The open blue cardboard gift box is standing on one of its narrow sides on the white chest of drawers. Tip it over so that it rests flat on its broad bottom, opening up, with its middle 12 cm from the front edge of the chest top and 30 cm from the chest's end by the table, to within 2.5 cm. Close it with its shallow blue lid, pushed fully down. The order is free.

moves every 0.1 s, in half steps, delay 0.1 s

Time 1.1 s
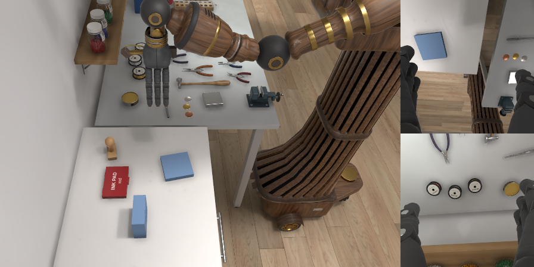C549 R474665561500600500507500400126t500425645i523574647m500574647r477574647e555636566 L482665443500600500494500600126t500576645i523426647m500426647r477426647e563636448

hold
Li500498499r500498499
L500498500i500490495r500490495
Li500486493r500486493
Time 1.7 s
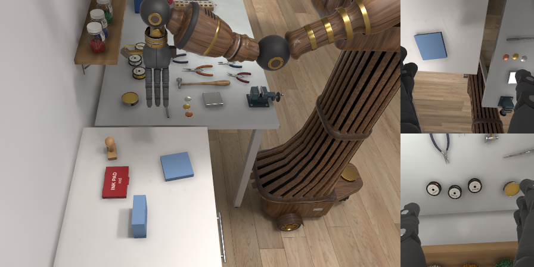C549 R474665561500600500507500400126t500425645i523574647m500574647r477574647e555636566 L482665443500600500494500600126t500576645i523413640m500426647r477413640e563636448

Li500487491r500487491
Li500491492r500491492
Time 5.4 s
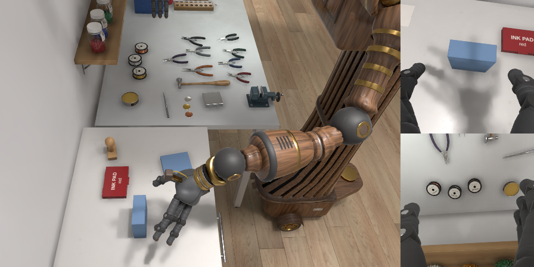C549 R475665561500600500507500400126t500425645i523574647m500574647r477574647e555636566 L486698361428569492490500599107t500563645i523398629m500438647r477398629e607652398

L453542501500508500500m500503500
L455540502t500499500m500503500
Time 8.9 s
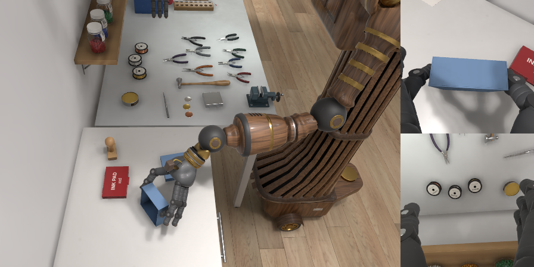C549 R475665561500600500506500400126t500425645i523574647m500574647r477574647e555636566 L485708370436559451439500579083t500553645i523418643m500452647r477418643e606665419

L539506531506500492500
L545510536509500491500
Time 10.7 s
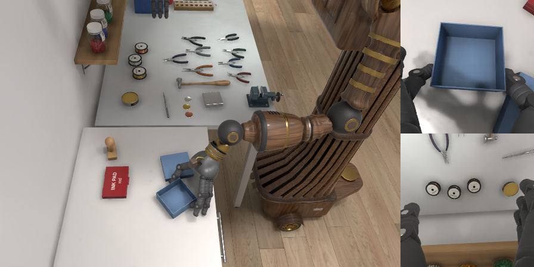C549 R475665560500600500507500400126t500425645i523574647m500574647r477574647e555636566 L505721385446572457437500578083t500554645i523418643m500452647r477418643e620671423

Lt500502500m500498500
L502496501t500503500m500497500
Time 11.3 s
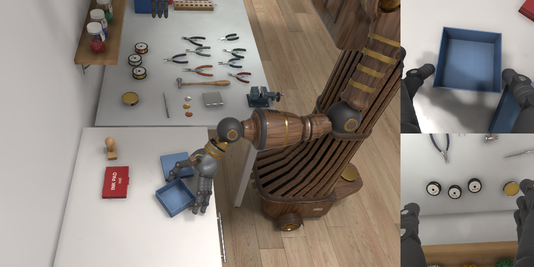C549 R474665561500600500507500400126t500425645i523574647m500574647r477574647e555636566 L504717385446572457438500578096t500559645i523415642m500445647r477415642e621671422

L501454555500508500500i500489492r500489492
L503480582500512500500i500491493r500491493
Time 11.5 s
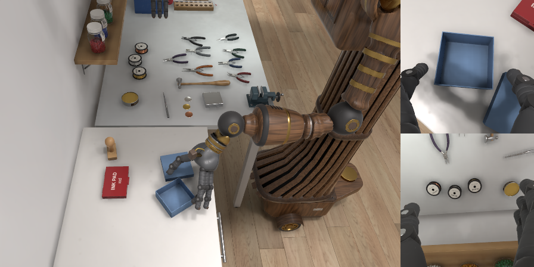C549 R474665561500600500507500400126t500425645i523574647m500574647r477574647e555636566 L504711390445572458439500579113t500567645i523406636m500436647r477406636e622672424

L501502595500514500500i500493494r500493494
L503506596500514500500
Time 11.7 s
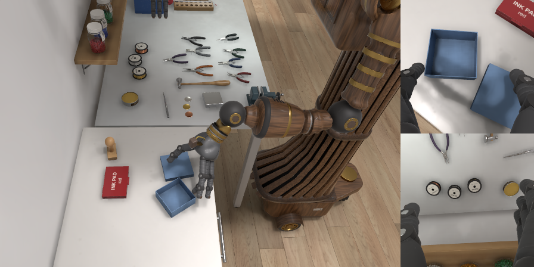C549 R474665561500600500506500400126t500425645i523574647m500574647r477574647e555636566 L504710400443572461443500582115t500568645i523401632m500435647r477401632e623674431

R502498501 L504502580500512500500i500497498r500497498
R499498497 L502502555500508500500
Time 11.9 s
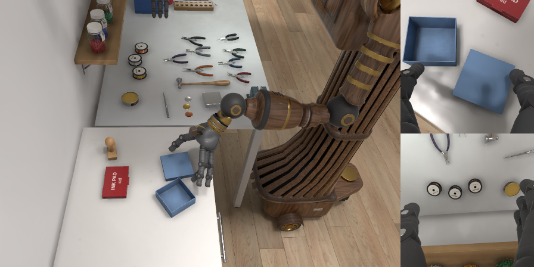C549 R475665561500600500506500400126t500425645i523574647m500574647r477574647e555636566 L504711408441572463447500585115t500567645i523399630m500435647r477399630e624675435

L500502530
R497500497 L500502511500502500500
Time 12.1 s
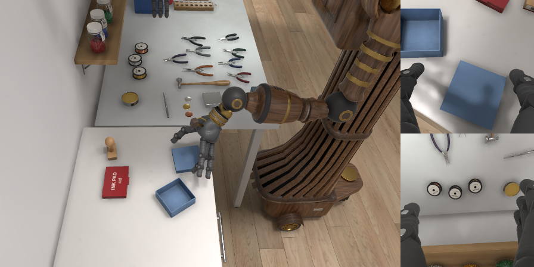C549 R475665561500600500507500400126t500425645i523574647m500574647r477574647e555636566 L505711415440572465450500586115t500568645i523397629m500435647r477397629e625676440

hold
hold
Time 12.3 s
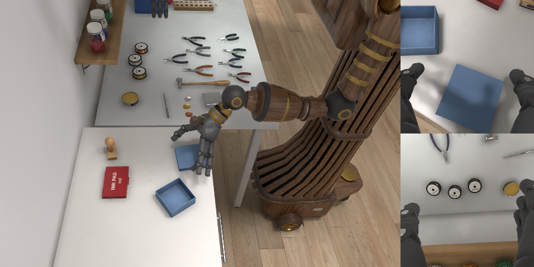C549 R474665561500600500507500400126t500425645i523574647m500574647r477574647e555635566 L504711416440572465450500587115t500568645i523397629m500435647r477397629e625677441

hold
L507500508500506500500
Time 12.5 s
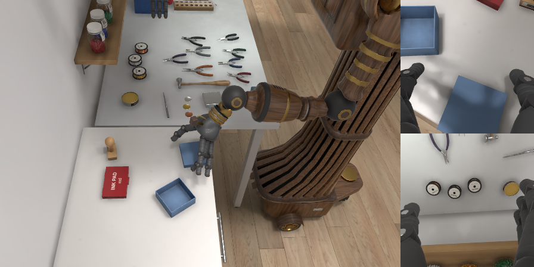C549 R474665561500600500507500400126t500425645i523574647m500574647r477574647e555635566 L504711416440572465450500587115t500568645i523397629m500435647r477397629e625677441

L514504513501514498500
R504498502 L523506521502522496500
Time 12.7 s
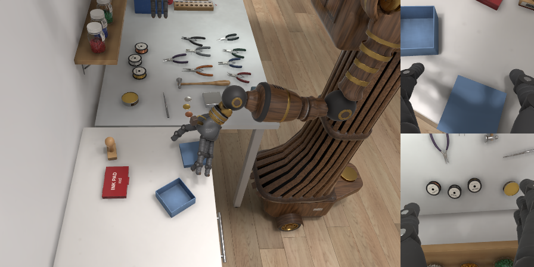C549 R474665561500600500507500400126t500425645i523574647m500574647r477574647e555636566 L505711416439572466452500588115t500568645i523397629m500435647r477397629e626677441

L530508527502526495500t500497500m500503500
L531512529503530493500t500496501i500501501m500504501r500501501
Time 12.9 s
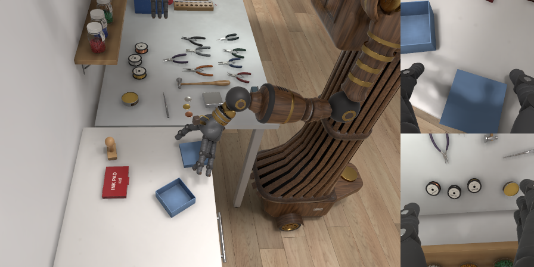C549 R474665560500600500507500400126t500425645i523574647m500574647r477574647e555636566 L507712418438573472459500591115t500568645i523397629m500435647r477397629e629677440

L527518528502528495500t500497500i500500499m500502500r500500499
L518532519502520496500t500498501i500501500m500503501r500501500
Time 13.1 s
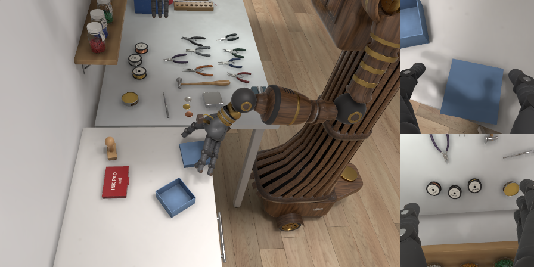C549 R475665561500600500507500400126t500425645i523574647m500574647r477574647e555636566 L512714423437575481472500596110t500565645i523398629m500437647r477398629e634677438

L509540509502510496500t500495501i500503503m500508501r500503503
L505540502501504498500t500495500i500499499m500505499r500499499
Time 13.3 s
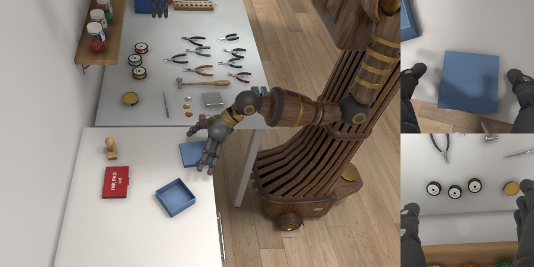C549 R474665561500600500506500400126t500425645i523574647m500574647r477574647e555636566 L513718425437576485478500597108t500565645i523399630m500438648r477399630e635677438

L502534501t500490499m500508498
R501500498 L503520499t500491499m500507499
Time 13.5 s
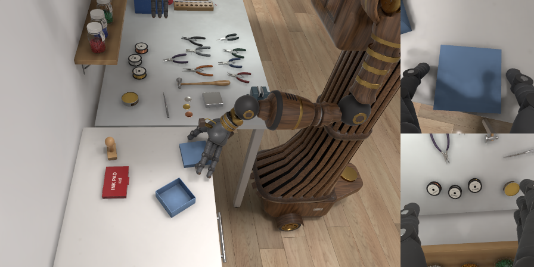C549 R474665561500600500506500400126t500425645i523574647m500574647r477574647e555636566 L513721425437577486479500598101t500562646i523398630m500443648r477398630e635677438

Lt500493499m500503499
Lt500503500m500503500
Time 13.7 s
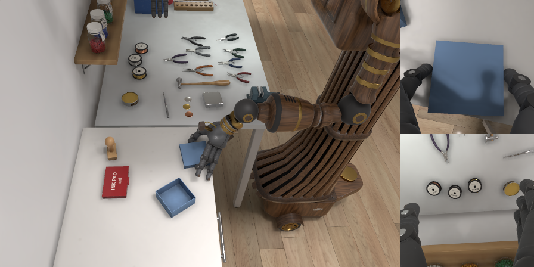C549 R474665561500600500507500400126t500425645i523574647m500574647r477574647e555636566 L513724425437577486479500598092t500557645i523401632m500447647r477401632e636677438

Lt500501501i500498498m500509501r500498498
Lt500497501i500501501m500515500r500501501
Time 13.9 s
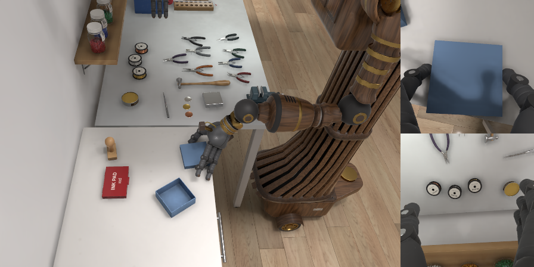C549 R474665561500600500507500400126t500425645i523574647m500574647r477574647e555636566 L513724425437577486479500598092t500557645i523402633m500447646r477402633e636677438

Lt500494501i500504503m500512500r500504503
Lt500488500i500505504m500513499r500506504
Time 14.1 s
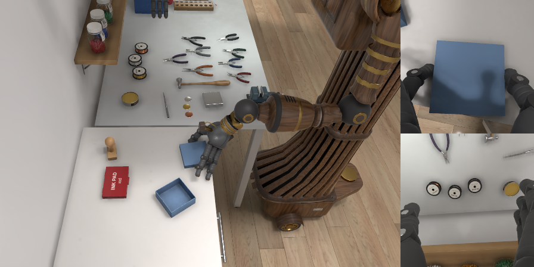C549 R474665561500600500507500400126t500425645i523574647m500574647r477574647e555636566 L513724425437577486479500598089t500558645i523403634m500451647r477403634e636677438

L500500500t500487500i500506504r500506505
Lt500488500i500506504r500507505
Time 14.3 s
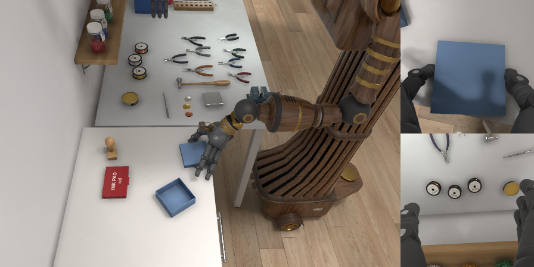C549 R474665561500600500507500400126t500425645i523574647m500574647r477574647e555636566 L513724424437577486478500598088t500558645i523405636m500452647r477405635e636677438

Lt500491500m500513500
R502498501 L502496501i500505503m500514500
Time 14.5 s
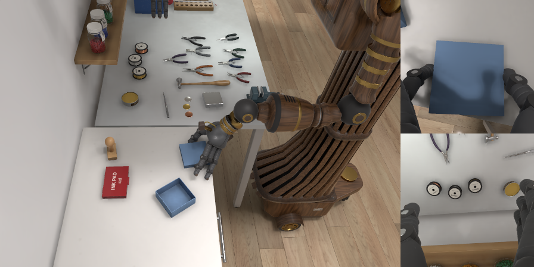C549 R474665561500600500506500400126t500425645i523574647m500574647r477574647e555636566 L513724425437577486479501598088t500555645i523409639m500450646r477405636e636677438

R499500497 L498484495502498501500i500505503m500516500r500506504
R497500497 L497468488502496501500t500491501i500505503r500505503
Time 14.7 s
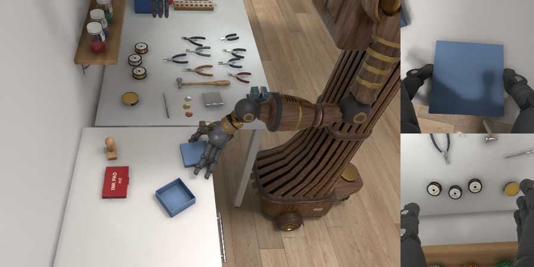C549 R475665561500600500506500400126t500425645i523574647m500574647r477574647e555636566 L514723425437577486479501598088t500556645i523411640m500450646r477408638e636677438

L496448474500492500500i500504502r500504502
L494436460500488500500r500504502
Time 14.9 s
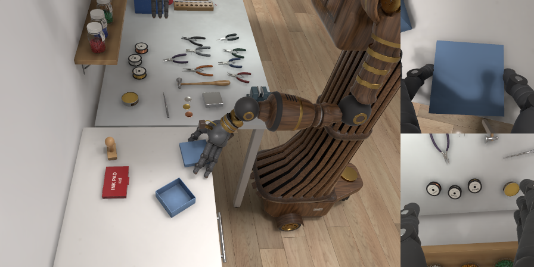C549 R474665561500600500507500400126t500425645i523574647m500574647r477574647e555636566 L513720424437577485477500597088t500556645i523415642m500451646r477412640e635677437

L489450440500480500500i500502501m500515500r500504502
L487476422500474500500i500503501r500505502
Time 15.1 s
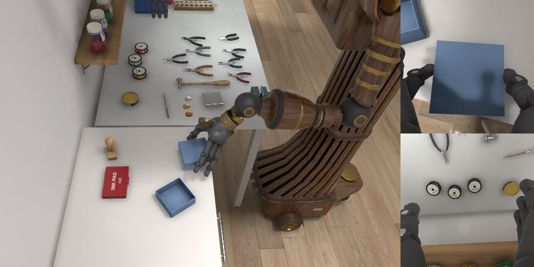C549 R474665561500600500507500400126t500425645i523574647m500574647r477574647e555636566 L512713419438577482473500596088t500556645i523417643m500451647r477414641e634676433

R499500502 L483492411500470500500
L482500409500470500500r500504502
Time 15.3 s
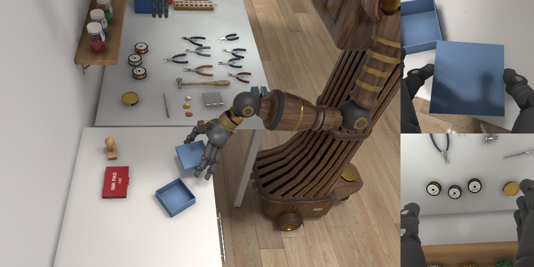C549 R475665561500600500507500400126t500425645i523574647m500574647r477574647e555636566 L511710411440577477464500593088t500556645i523418643m500451647r477417643e631675428

L484502414498470499500i500503501r500504502
L487502422498472499500
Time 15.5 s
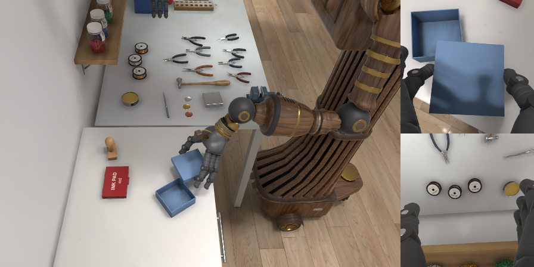C549 R474665561500600500507500400126t500425645i523574647m500574647r477574647e555636566 L508711398444577468451500587088t500556645i523420644m500451647r477420644e626672421

L489502440500480500500
L494500460500486500500
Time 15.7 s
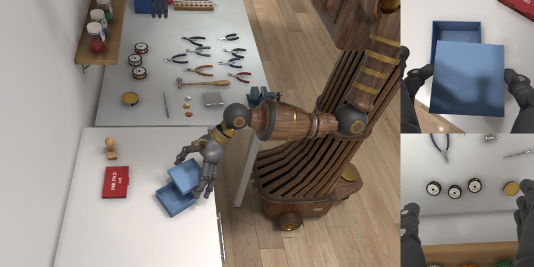C549 R474665561500600500507500400126t500425645i523574647m500574647r477574647e555636566 L507711392447577464444500583088t500556645i523422645m500451647r477421645e624671420

L498500479
hold
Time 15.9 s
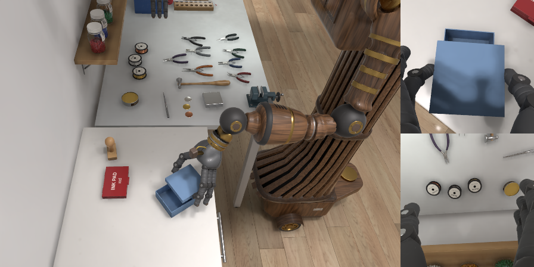C549 R474665560500600500507500400126t500425645i523574647m500574647r477574647e555636566 L507711386450577461439500579088t500556645i523422645m500451647r477422645e622670418

L499498502
R499500502 L498498504
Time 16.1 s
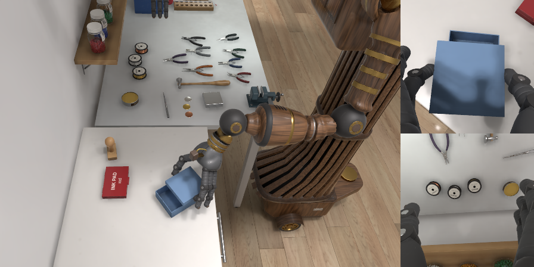C549 R475665560500600500507500400126t500425645i523574647m500574647r477574647e555636566 L507711385450577461439500579088t500556645i523422645m500451647r477422645e622669418

hold
L499500502
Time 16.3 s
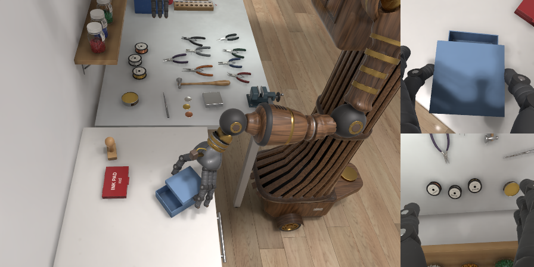C549 R474665561500600500506500400126t500425645i523574647m500574647r477574647e555636566 L507711386449577461439500579088t500557645i523422645m500451647r477422645e621670418

L493500497498500499500
L482500487
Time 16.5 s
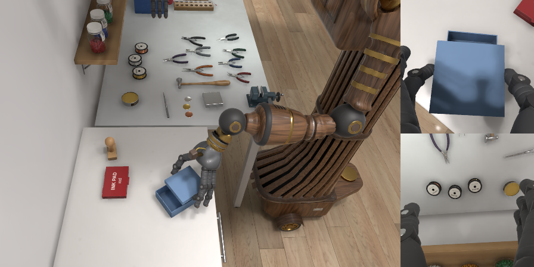C549 R474665561500600500506500400126t500425645i523574647m500574647r477574647e555636566 L506711386449577461439500579088t500557645i523422645m500451647r477422645e620670419

L471504482499502497500
L466506478498504495500
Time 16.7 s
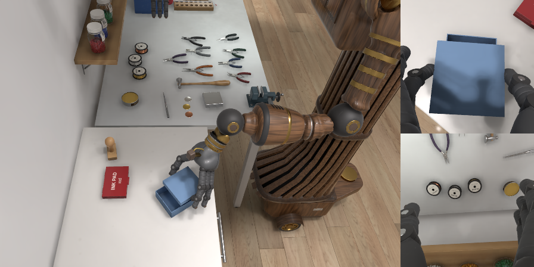C549 R475665561500600500506500400126t500425645i523574647m500574647r477574647e555636566 L504711385450577460439501579088t500557645i523422645m500451647r477422645e619669419

L472508483
L488512492
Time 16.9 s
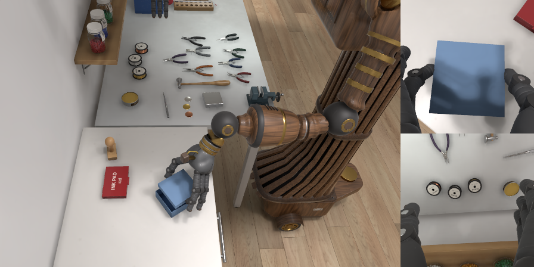C549 R474665561500600500507500400126t500425645i523574647m500574647r477574647e555636566 L500712382451577460440503580088t500557645i523422645m500451647r477422645e613667419

L499512497
L503510499
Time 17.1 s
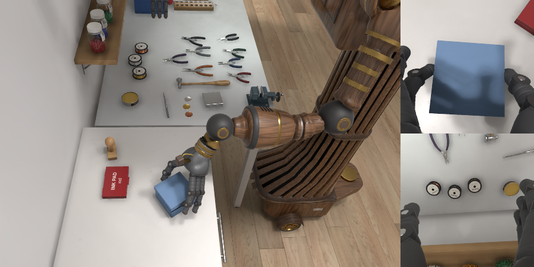C549 R474665561500600500507500400126t500425645i523574647m500574647r477574647e555636566 L499714381451578460440503580088t500557645i523422645m500451647r477422645e612667419

R504498502 L504510502
R502498501 L502514501
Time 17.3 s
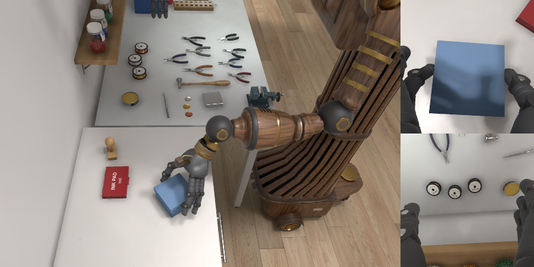C549 R474665561500600500506500400126t500425645i523574647m500574647r477574647e555636566 L498715381451578460441503580088t500557645i523422645m500451647r477422645e612667419

R498500499 L501518498
R497500497 L501522498
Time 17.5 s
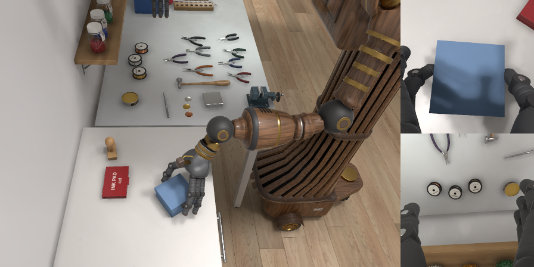C549 R475665561500600500506500400126t500425645i523574647m500574647r477574647e555636566 L499716382451577460440503580088t500557645i523422645m500451647r477422645e612668420

R497500497 L501520498
L501512498
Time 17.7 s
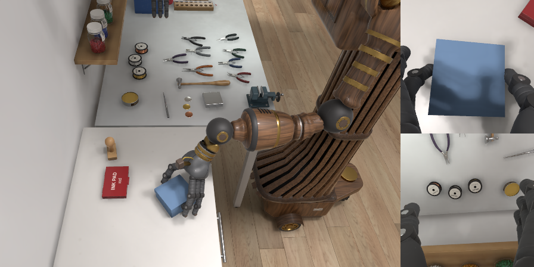C549 R475665561500600500507500400126t500425645i523574647m500574647r477574647e555636566 L499718382451577460440503580088t500557645i523422645m500451647r477422645e612668420

hold
hold
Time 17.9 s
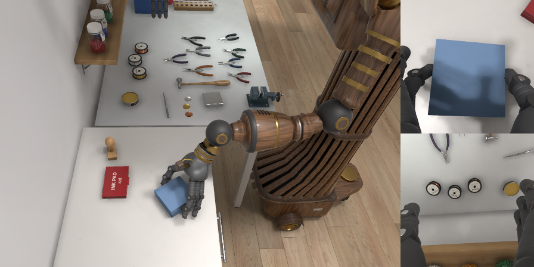C549 R474665561500600500507500400126t500425645i523574647m500574647r477574647e555635566 L499719381451577460440503580088t500557645i523422645m500451647r477422645e612668420

hold
L499500502t500495500m500507500
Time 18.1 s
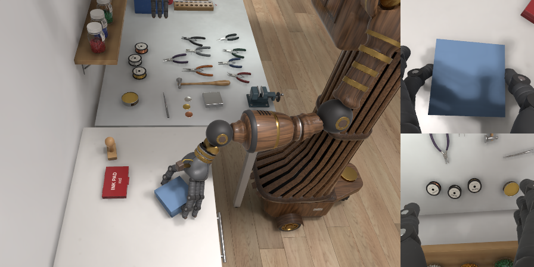C549 R474665561500600500507500400126t500425645i523574647m500574647r477574647e555636566 L499719381451577460440503580088t500557645i523422645m500451647r477422645e612668420

Lt500501500m500501500
R502498501 L502498501t500502500m500499500
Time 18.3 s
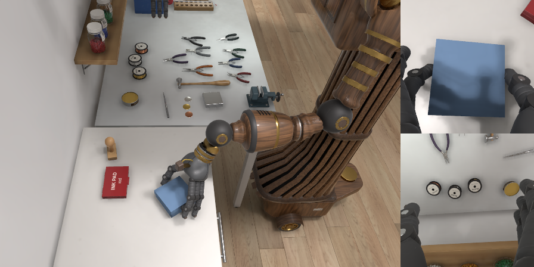C549 R474665561500600500507500400126t500425645i523574647m500574647r477574647e555636566 L499719381451577460440503580088t500557645i523422645m500451647r477422645e612668420

L504496500t500502500m500498500
R500498500 L504486502
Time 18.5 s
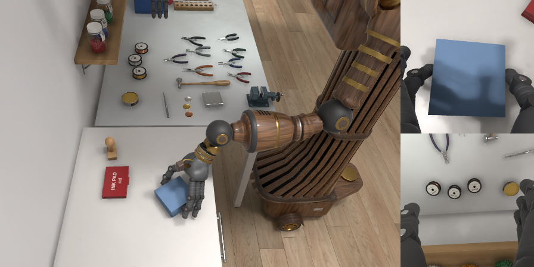C549 R474665560500600500507500400126t500425645i523574647m500574647r477574647e555636566 L499719381451577460440503580091t500558645i523422645m500450647r477422645e612668420

R500500500 L503476508501502503500
L504470511503502503500
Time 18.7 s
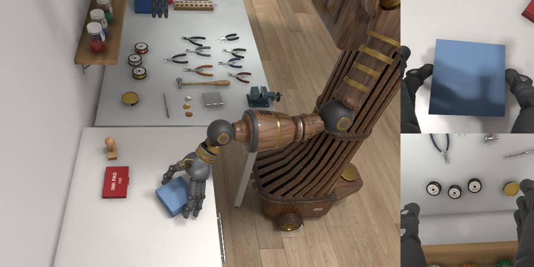C549 R474665561500600500507500400126t500425645i523574647m500574647r477574647e555636566 L500718381451577460440503580093t500559645i523422645m500449647r477422645e612668420

L507470510505500502500t500498500
R502498501 L505480504t500499500i500490495m500494500r500490495
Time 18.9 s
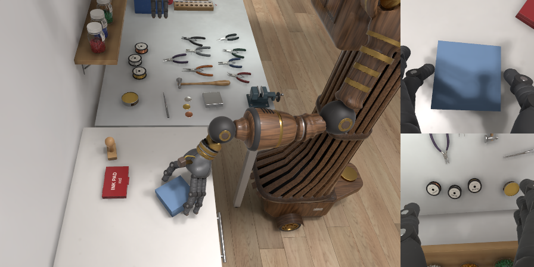C549 R474665561500600500506500400126t500425645i523574647m500574647r477574647e555636566 L500714383449577462441501581093t500559645i523422645m500449647r477422645e614668418

Lt500499500i500486492r500486492
R500500500 Li500486492m500494500r500483490
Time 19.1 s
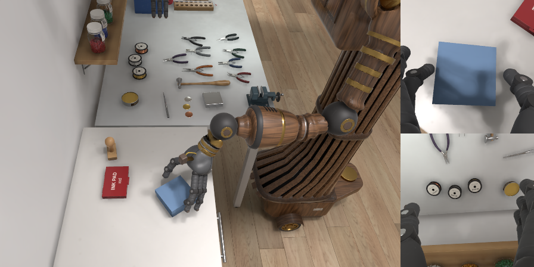C549 R475665561500600500506500400126t500425645i523574647m500574647r477574647e555636566 L500713383449578463441500581095t500559645i523418643m500446647r477418643e615668418

R499500497 L501498498t500502500i500482488m500505500r500482487
Lt500495500m500512500
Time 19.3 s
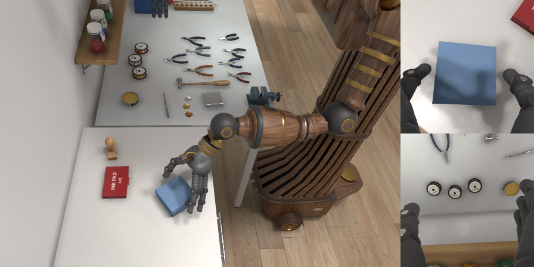C549 R474665561500600500506500400126t500425645i523574647m500574647r477574647e555636566 L500713383449578463441500581097t500558645i523411639m500443647r477410639e615668418

hold
R502498501 L502500501t500494500m500512500
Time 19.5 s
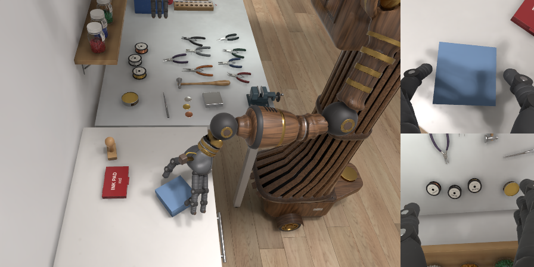C549 R474665561500600500507500400126t500425645i523574647m500574647r477574647e555636566 L500712383449578463441500581093t500559645i523400631m500448647r477401632e615668418

Lt500493500m500505500
Lt500492500m500505500
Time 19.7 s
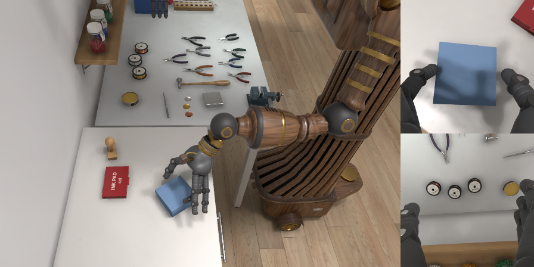C549 R474665561500600500507500400126t500425645i523574647m500574647r477574647e555636566 L500712383449578463441500580080t500555645i523399631m500456647r477398629e615668418

R502500501 Lt500490500m500504500
Lt500490500
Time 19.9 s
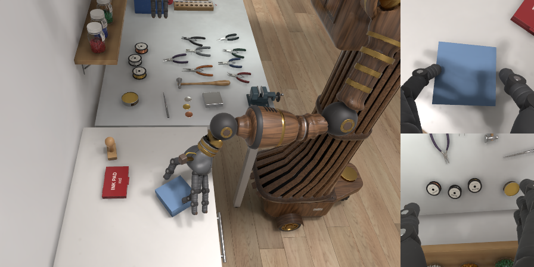C549 R474665561500600500506500400126t500425645i523574647m500574647r477574647e555636566 L500713383449578463441500581076t500552645i523399631m500458647r477398629e615668418

R502498501 Lt500501500m500503500
R499500497 Lt500498500i500500499m500508499r500503502
